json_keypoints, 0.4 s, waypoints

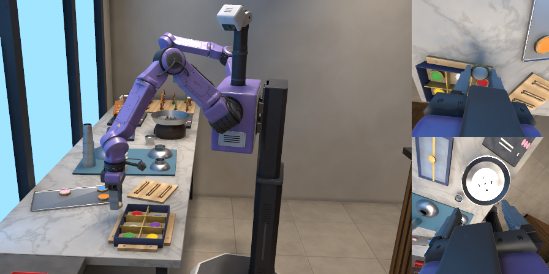R 477 -437 312, 0 0 -100, -66 -75 0, 94. L 390 512 66, 1 0 -100, 17 -99 0, 42. Base. Camera -119 1708 723, 16 -94 -31, -98 -18 3
{"right": {"points": [477.7, -436.7, 431.9, 515.1, -393.8, 311.8, 439.7, -479.2, 311.9]}, "left": {"points": [389.4, 511.8, 186.5, 395.6, 481.0, 66.6, 385.0, 542.4, 66.4]}, "base": [0.0, 0.0, 0.000]}

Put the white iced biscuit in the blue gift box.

{"right": {"points": [477.5, -436.3, 431.9, 515.1, -393.5, 311.9, 439.6, -479.0, 312.0]}, "left": {"points": [317.1, 553.2, 185.5, 322.5, 523.5, 65.5, 312.1, 583.2, 65.5]}}
